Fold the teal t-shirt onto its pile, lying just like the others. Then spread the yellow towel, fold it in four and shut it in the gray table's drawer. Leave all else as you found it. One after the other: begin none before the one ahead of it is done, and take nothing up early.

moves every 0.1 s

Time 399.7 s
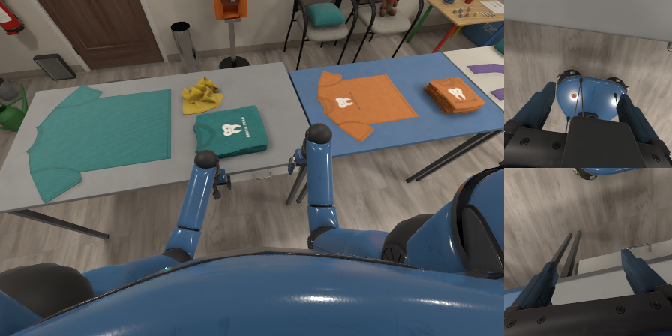C562 R552687348500600500401500489094e551651272 L463704336500600500599500511094e448651258 E493561

hold
R500500500500498500500 L499499500500502500500
R499500500500495500495 L497498499500504500495
R499500500500492500500 L495497499500508500500
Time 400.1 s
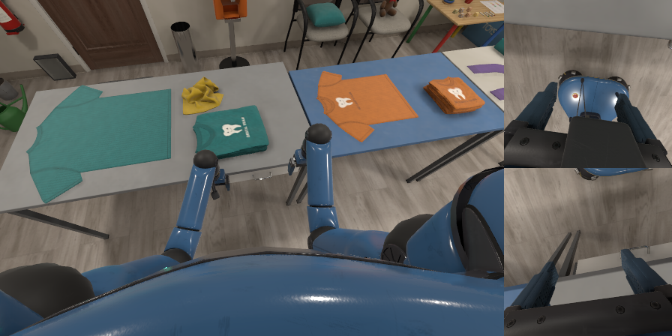C562 R552687348500600500401500483092e551651272 L462703336500600500600500506089e447651258 E493561

R498500500500489500491 L493496498500511500496
R498500500500487500500 L491495498500513500500
R498500499500485500496 L489494498500515500496
R498500499500484500500 L489494498500516500500
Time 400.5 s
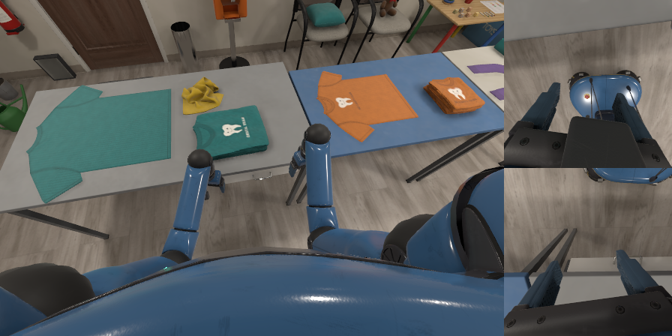C562 R551687348500600500407500463081e551651272 L458701335500600500599500485081e447652257 E493561

R497500500500484500496 L489494497500516500496
R497500500500484500500 L489494497500516500500
R498500499500484500496 L489495497500516500496
R498500499500484500500 L489494498500516500500
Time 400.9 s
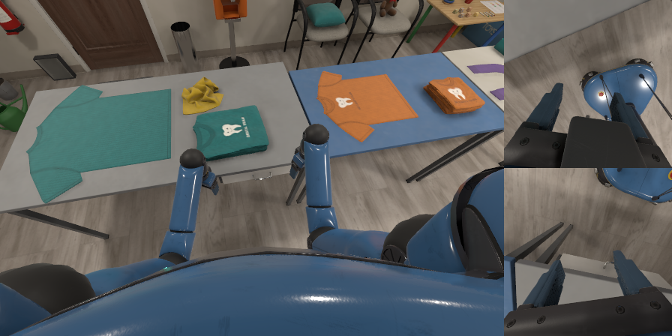C562 R550687348500600500419500441073e551651272 L453698334501600500592500461073e446652255 E493561

R497500500500484500495 L490494498500516501496
R497500500500484500500 L490494497500516501500
R498500500500484500496 L489494497500516500496
R498500499500484500500 L489494498500516500500
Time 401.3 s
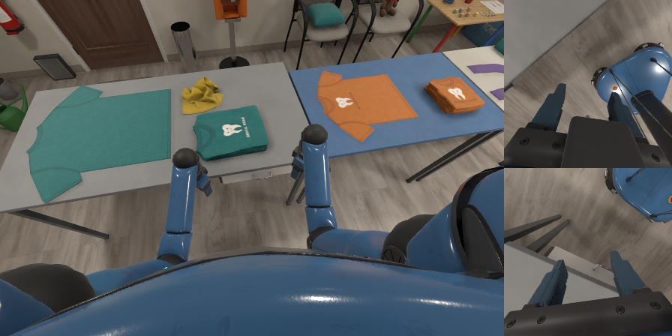C562 R549687348500600500437500422064e551651272 L448696333500600500579500439065e445652254 E493561

R498500499500484500496 L489494498500516500495
R498500500500484500500 L489494498500516500500
R498500500500484500496 L489494498500516500496
R497500500500484500500 L490494498500516500500
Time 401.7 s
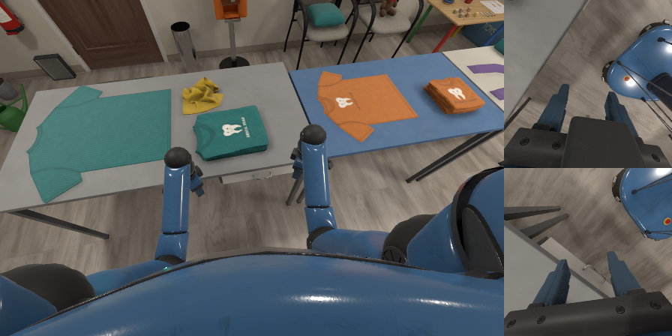C562 R548687348500600500458500409056e551651272 L443693332501600500561500421056e444652254 E493561

R497500499500484500496 L490494497500516500496
R498500499500484500500 L489495497500516501500
R498500499500484500496 L489495498500517501496
R498500500500484500500 L489494498500516500500
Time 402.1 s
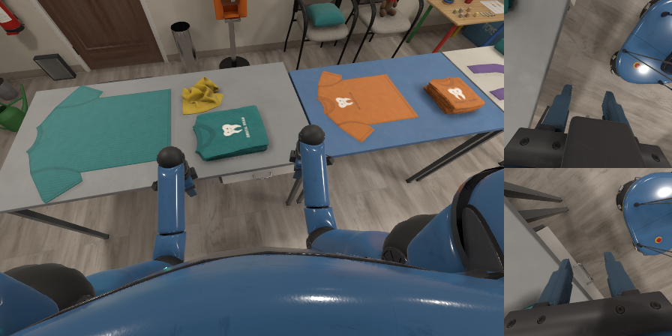C562 R547687348500600500482500402048e550651271 L439691331500600500539500408048e443652254 E493561

R498500500500484500497 L489493498500516500497
R497500500500485500500 L490494498500515500500
R498500500500486500500 L491495498500514500500
R499500499500489500500 L493496498500511500500
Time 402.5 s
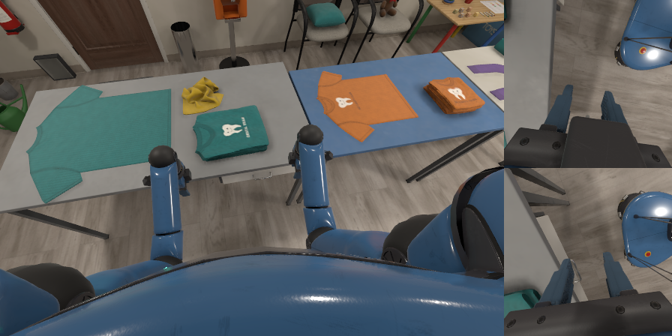C562 R546688348500600500505500400045e550651271 L434688330500600500517500402045e443652254 E493561

R499500499500492500500 L494497498500508500500
R499500500500495500500 L496498499500505501500
R500500500500498500497 L499499500500502501497
L500500500500500500497
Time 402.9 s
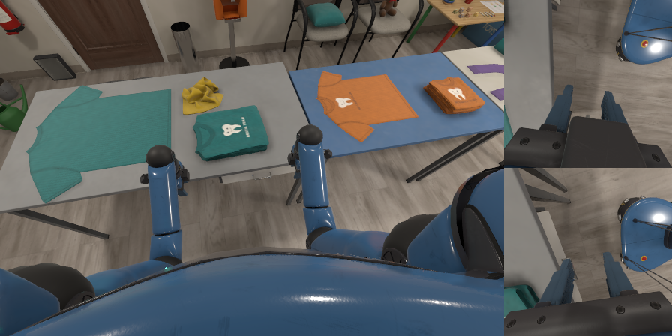C562 R546688348500600500511500401045e550651271 L433688330500600500511500401045e443652254 E493561

L500500500500500500497
hold
hold
hold
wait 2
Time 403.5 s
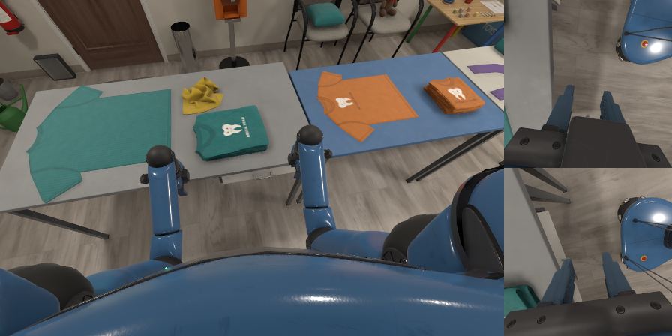C562 R546688348500600500511500401042e550651271 L433688330500600500511500401042e443652254 E493561

B501504500
B502512501
B503520501
R496499500500500500500 B505528502
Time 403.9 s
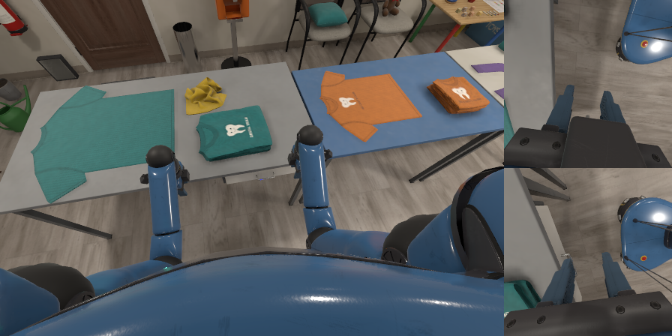C562 R545688348500600500511500401042e550651271 L432687330499600500511500401042e443652254 E493561

B506535503
B507541503
B508546503
B509552503
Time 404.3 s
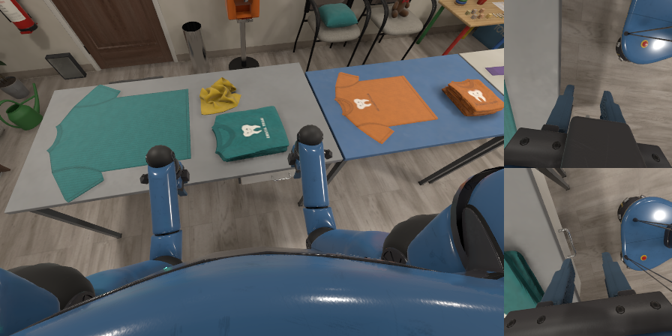C562 R545688348500600500511500401042e553651271 L433688330500600500511500401042e445652254 E493561

B510556503
B510560504
B511563505
B511566504
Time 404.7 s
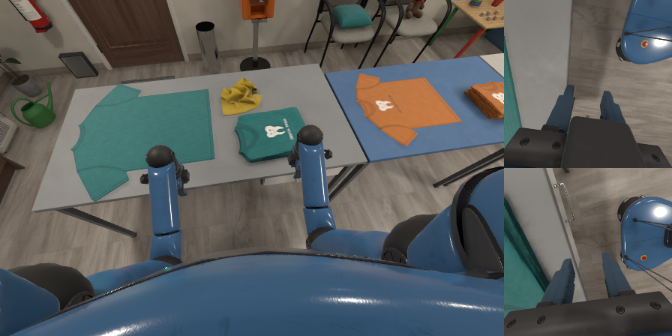C562 R545688348500600500511500401042e554651271 L433688330500600500511500401042e446652254 E493561

B512567504
B512568504
B511567505
B511566505
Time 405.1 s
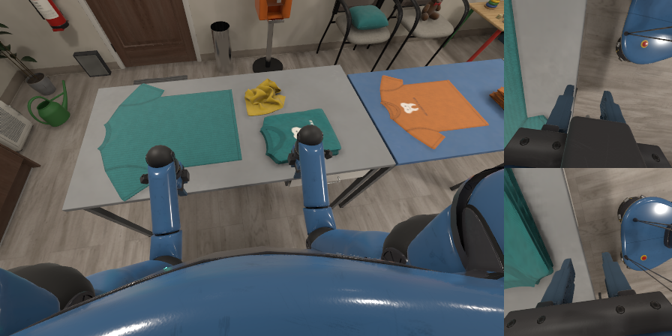C562 R545688348500600500511500401042e554651271 L433688330500600500511500401042e447652254 E493561

B511564504
B511561504
B509557504
B509553504
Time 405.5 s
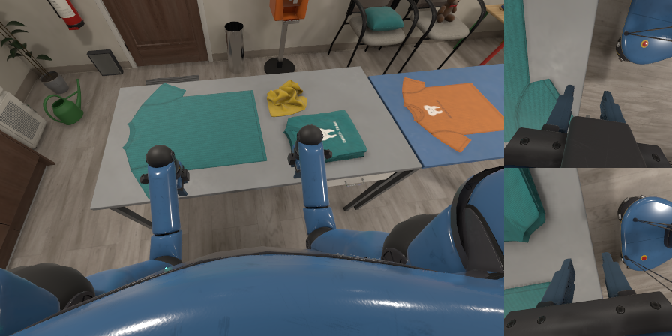C562 R546688348500600500511500401042e554651271 L433688330500600500511500401042e446652254 E493561

B508547503
B507541502
R502500500 B506535502
B505528502
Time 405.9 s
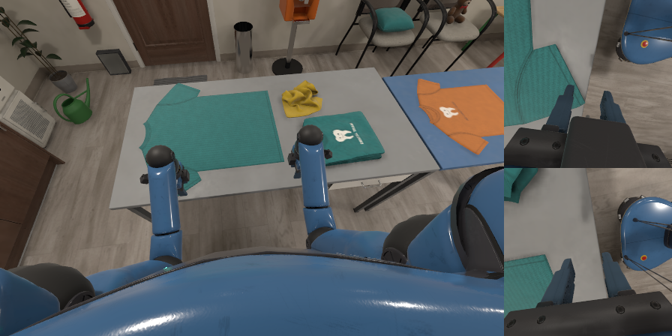C562 R546688348500600500511500401042e553651271 L433688330500600500511500401042e445652254 E493561

B504521502
B503513501
B501506500
hold
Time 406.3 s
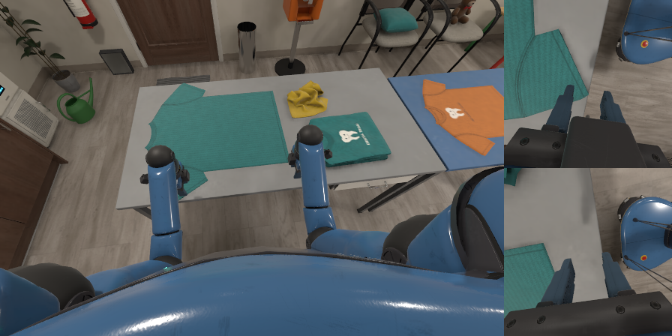C562 R546688348500600500511500401042e551651271 L433688330500600500511500401042e443652254 E493561

hold
hold
hold
hold
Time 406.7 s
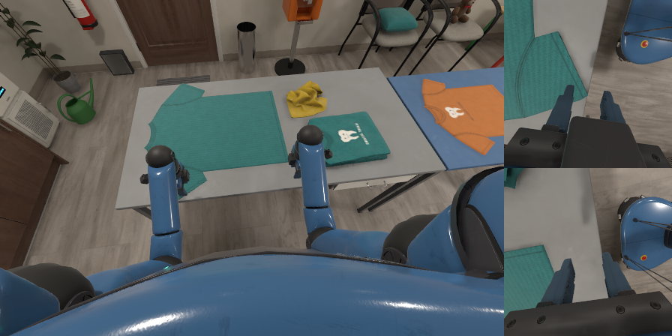C562 R545688348500600500511500401042e550651271 L433688330500600500511500401042e442652254 E493561

hold
hold
hold
hold
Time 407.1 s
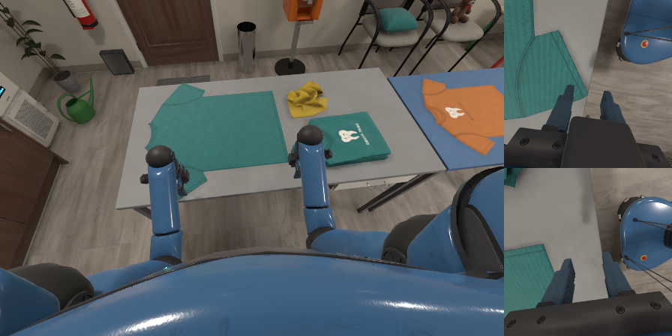C562 R545688348500600500511500401042e550651271 L433688330500600500511500401042e442652254 E493561

E509493
E523482
E531476
E525481
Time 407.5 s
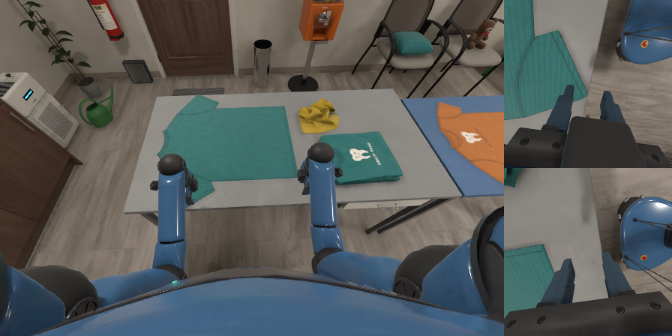C558 R556689342500600500502500400042e553652265 L442689335500600500502500400042e445653258 E498557

hold
hold
hold
hold
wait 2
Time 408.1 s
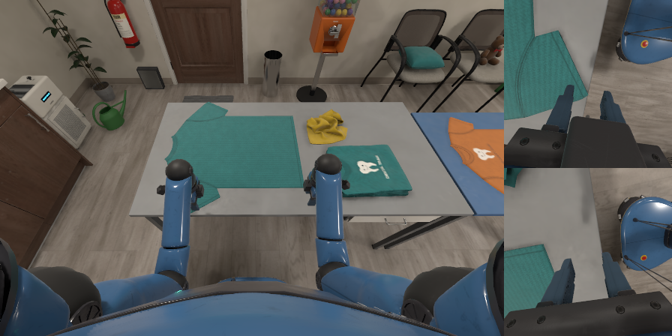C556 R559689340500600500499500400042e554653263 L445689336500600500499500400042e445653259 E500556

R500501504 L499501501
R499502509 L498503503
R499503514 L496505505
R499505517 L495506506
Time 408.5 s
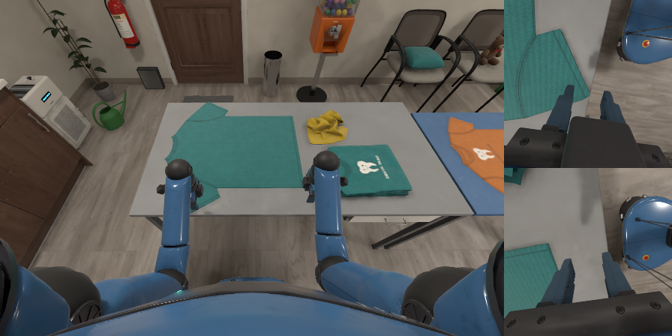C556 R559691345500600500499500400042e554652267 L444691338500600500499500400042e445653260 E500556

R498506520 L494507506
R498506522 L494508507
R498506524 L494509507
R498506523 L493509508
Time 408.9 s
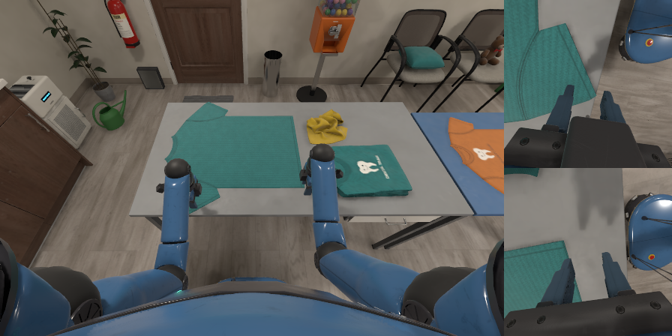C556 R558694355500600500499500400042e554649275 L441695341500600500499500400042e445653262 E500556

R498506523 L493508508
R498506523500499500500 L494508507500499500500
R498507522 L494509506
R498509521 L495510506
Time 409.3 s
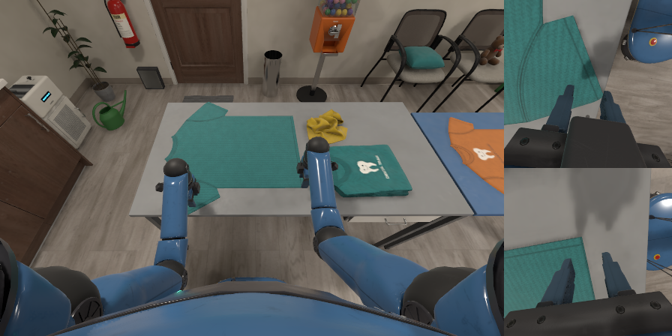C556 R557697365500600499500499400042e555645285 L438699344500600500500500400042e444652265 E500556

R499513517501500500500 L497512504
R500517513 L499514501
R500518510 L500514499
R500517509 L500513499
